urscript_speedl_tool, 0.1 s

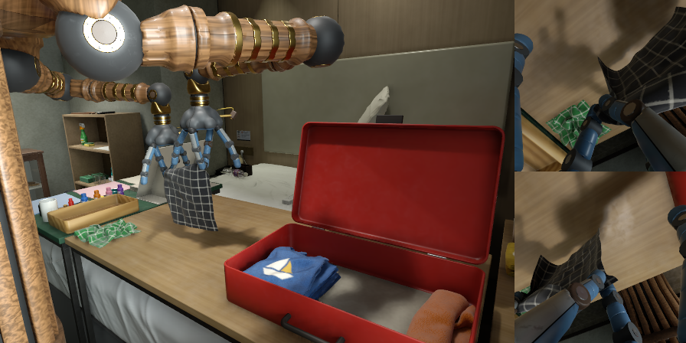R -179 207 1042, 0 100 0, -37 0 -93, 0, tips 0 -4 181, 116 0 177, -2 11 183, -116 0 177. L -341 270 1175, 0 100 -1, 89 -1 -46, 0, tips 0 11 182, 116 0 177, -1 -7 182, -115 0 177. Base. Camera 502, -1 23 97, 100 4 0

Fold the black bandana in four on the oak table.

speedl(in_tool([-0.001, 0.018, 0.004, 0.01, 0.00, 0.04]), a=5) # right
rq_move(255) # right
set_thumb([0.000, 0.000, 0.000]) # right
set_index([0.000, 0.000, 0.000]) # right
set_middle([0.000, 0.000, 0.000]) # right
set_ring([0.000, 0.000, 0.000]) # right
speedl(in_tool([-0.020, -0.004, 0.025, 0.00, 0.00, 0.00]), a=5) # left
rq_move(255) # left
set_thumb([0.000, 0.000, 0.000]) # left
set_index([0.000, 0.000, 0.000]) # left
set_middle([0.000, 0.000, 0.000]) # left
set_ring([0.000, 0.000, 0.000]) # left
set_base([0.000, 0.000, 0.00])
